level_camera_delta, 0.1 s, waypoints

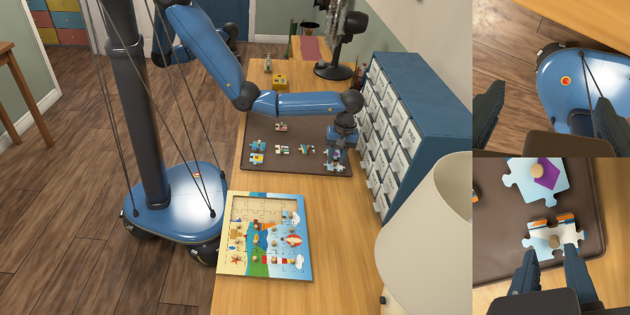R 343 702 827, 0 100 0, 98 0 -19, 28. L -23 697 1434, 0 100 0, 13 0 -99, 94. Base. Camera 750, 0 64 77, 100 0 0

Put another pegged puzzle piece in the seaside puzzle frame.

R506503508500500499500 L500499500500500500500 B500500500
